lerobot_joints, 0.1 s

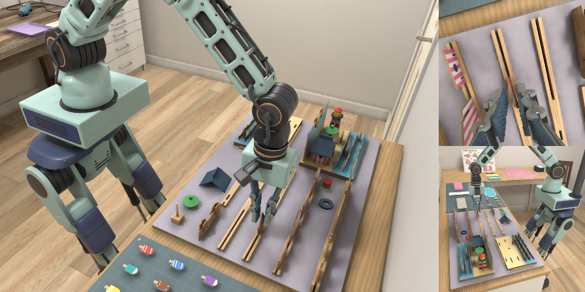R joints 13 44 10 94 -10 43 -89, 563 -54 76, 0 0 -100, -100 0 0, 15. Torso joints 374. Base. Camera 718 -564 662, -37 71 -60, 88 47 1
{"j1.pos": 12.6, "j2.pos": 43.5, "j3.pos": 9.6, "j4.pos": 93.8, "j5.pos": -9.8, "j6.pos": 43.5, "j7.pos": -88.6, "grip.pos": 11, "t1.pos": 374.1, "forward.pos": 0.0, "left.pos": 0.0, "turn_left.pos": 0.0}

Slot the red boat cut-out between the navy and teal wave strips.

{"j1.pos": 12.4, "j2.pos": 43.6, "j3.pos": 9.5, "j4.pos": 93.6, "j5.pos": -9.8, "j6.pos": 43.7, "j7.pos": -88.5, "grip.pos": 0, "t1.pos": 374.1, "forward.pos": 0.0, "left.pos": 0.0, "turn_left.pos": 0.0}
